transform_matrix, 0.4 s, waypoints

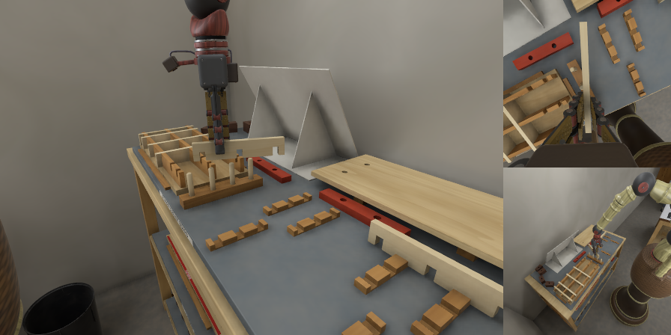R 496 287 144, 0 -1 -100, -13 -99 1, 11. Base. Camera 432 -278 321, 21 90 -38, 97 -24 -3
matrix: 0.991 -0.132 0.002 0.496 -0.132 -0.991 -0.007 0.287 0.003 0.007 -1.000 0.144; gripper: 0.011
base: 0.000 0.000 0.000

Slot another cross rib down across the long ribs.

matrix: 0.959 0.283 -0.002 0.425 0.283 -0.959 -0.004 0.402 -0.003 0.004 -1.000 0.129; gripper: 0.000
